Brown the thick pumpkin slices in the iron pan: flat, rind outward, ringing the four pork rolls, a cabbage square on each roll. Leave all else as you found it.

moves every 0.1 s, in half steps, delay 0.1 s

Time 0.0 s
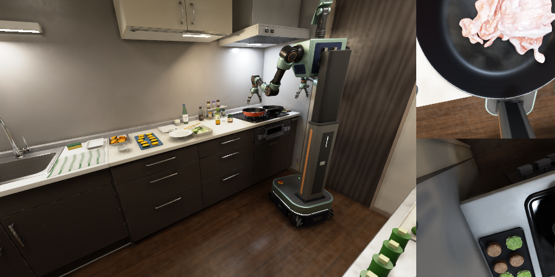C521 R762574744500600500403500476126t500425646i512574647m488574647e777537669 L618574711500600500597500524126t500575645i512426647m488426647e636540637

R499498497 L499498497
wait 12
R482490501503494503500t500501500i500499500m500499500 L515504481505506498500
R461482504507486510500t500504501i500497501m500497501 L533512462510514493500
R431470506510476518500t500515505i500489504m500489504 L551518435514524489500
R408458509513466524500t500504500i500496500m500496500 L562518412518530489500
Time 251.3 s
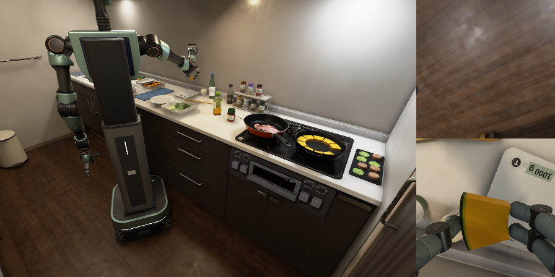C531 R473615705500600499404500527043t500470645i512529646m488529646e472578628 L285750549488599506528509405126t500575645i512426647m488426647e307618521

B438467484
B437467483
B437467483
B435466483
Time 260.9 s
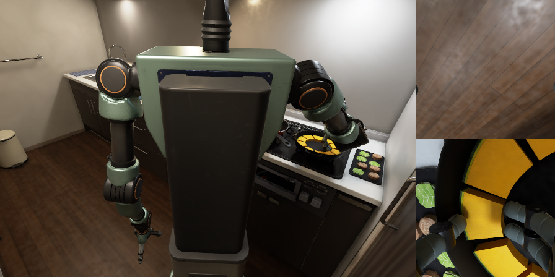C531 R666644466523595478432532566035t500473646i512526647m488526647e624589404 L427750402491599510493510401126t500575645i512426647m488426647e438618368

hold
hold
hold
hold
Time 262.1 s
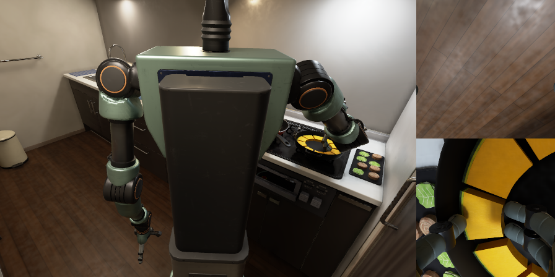C531 R666644466523595478432532566035t500473646i512525647m488526647e624589404 L427750402491599510493510401126t500575645i512426647m488426647e438618368

hold
R497490500
R493480501
R493464501
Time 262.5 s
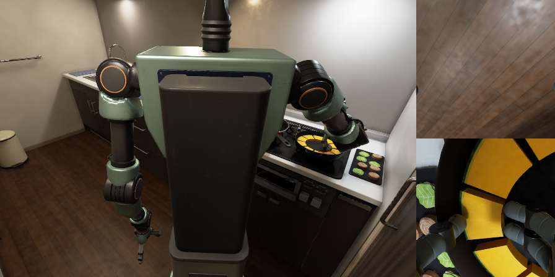C531 R665643466523595478432532566035t500473646i512525647m488526647e624589404 L427750402491599510493510401126t500575645i512426647m488426647e438618368

R493452501500498497500t500504500i500497500m500497500
R487452504502490479500t500504499i500496499m500496499
R477464505503482458500t500503500i500496500m500496500
R456470501509480446500i500498499m500498499
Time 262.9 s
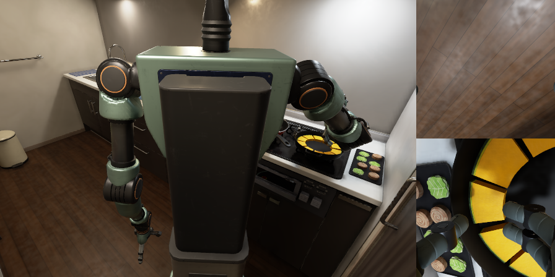C531 R664635467530593480432536564031t500476646i512523647m488523647e625588402 L427750402491599510493510401126t500575645i512426647m488426647e438618368

R439470495516482442500t500505499i500496499m500496499
R421472479526486441500t500505500i500495500m500495500
R410476460534490447500t500505500
R412482435539496457500t500504501i500496501m500496501
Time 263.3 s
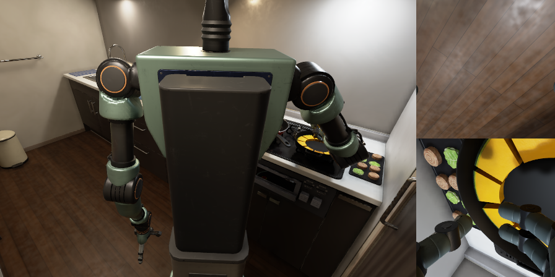C531 R652628466568573497444555562022t500480645i512519646m488519646e618600390 L427750402491599510493509401126t500575645i512426647m488426647e438618368

R416488414541502465500t500504500i500495500m500495500
R430496400540508472500t500505500i500495500m500495500
R443506393534510478500t500505500i500494500m500494500
R456528392526504480500t500505500i500495500m500495500
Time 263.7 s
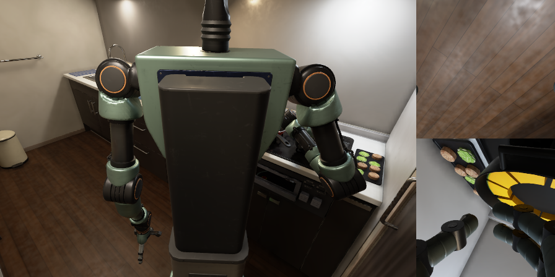C531 R635625449585550515458547578012t500485645i512514647m488514647e602609365 L427750402491599510493510401126t500575645i512426647m488426647e438618368

R466552399517498486500t500505500i500495500m500495500
R470582418509488497500t500505500i500494500m500494500
R472604443501480507500t500505500i500495500m500495500
R475620457496476516500t500503499i500497499m500497499
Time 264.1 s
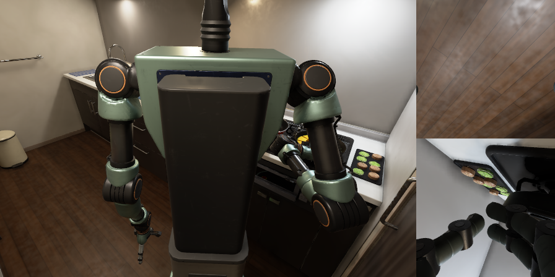C531 R627636428589540523461539583000t500491646i512508647m488508647e584605337 L427750402491599510493510401126t500575645i512426647m488426647e438618368

R478626466493474521500t500506498i500495498m500495498
R479626470491476528500t500506497i500495498m500495498
R483624472493478532500
R490624470494480537500t500502499i500498499m500498499
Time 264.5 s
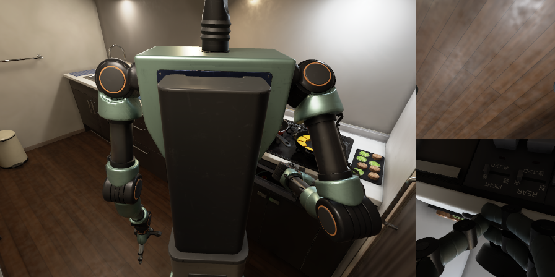C531 R621663420576554536441535573000t500495645i512504646m488504646e581599328 L427750402491599510493510401126t500575645i512426647m488426647e438618368

R500622469494482542500
R520620472495486547500
R538606479500490545500
R548572492502496537500
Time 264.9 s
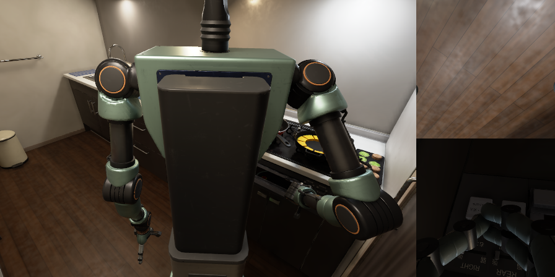C531 R621691414551575542424517563000t500495645i512504646m488504646e593596329 L427750402491599510493510401126t500575645i512426647m488426647e438618368

R547534502503500525500
R527512505501500513500
hold
hold
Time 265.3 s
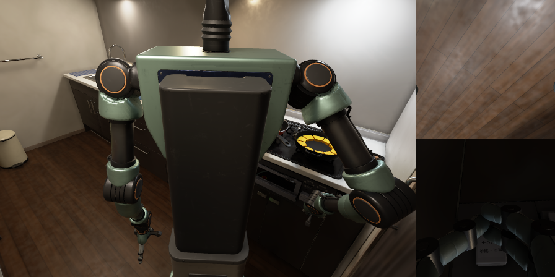C531 R630702413535583544421500562000t500495645i512504646m488504646e604594336 L427750402491599510493510401126t500575645i512426647m488426647e438618368

hold
hold
hold
R501500501
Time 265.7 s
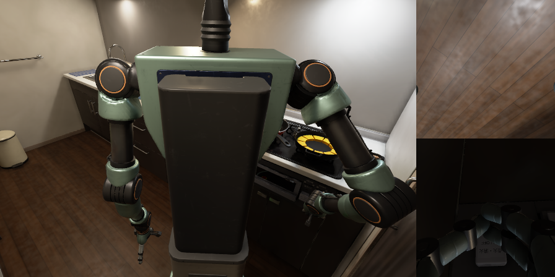C531 R630702413535583544421500562000t500495645i512504646m488504646e605594336 L427750402491599510493510401126t500575645i512426647m488426647e438618368

hold
hold
R499498501
hold
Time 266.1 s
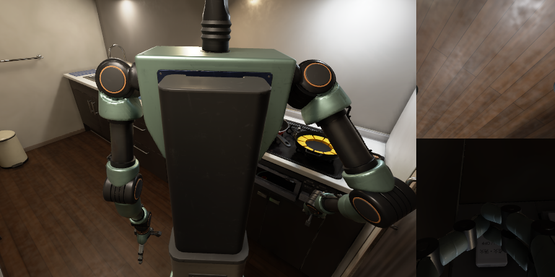C531 R630702413535583544421500562000t500495645i512504646m488504646e605594336 L427750402491599510493510401126t500575645i512426647m488426647e438618368

hold
hold
hold
hold
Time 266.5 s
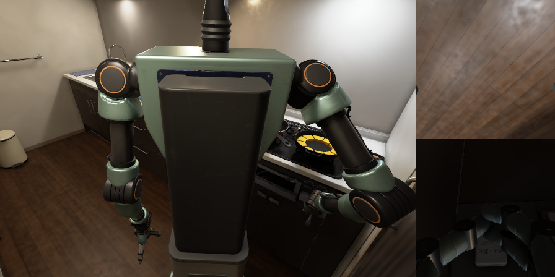C531 R630702414535583544421500562000t500495645i512504646m488504646e605594336 L427750402491599510493510401126t500575645i512426647m488426647e438618368

hold
hold
hold
hold
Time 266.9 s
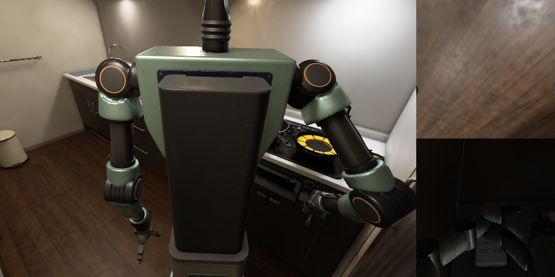C531 R630702414535583544421500562000t500495645i512504646m488504646e605594336 L427750402491599510493510401126t500575645i512426647m488426647e438618368

hold
R501498501
R503500506
R506500509503500500500
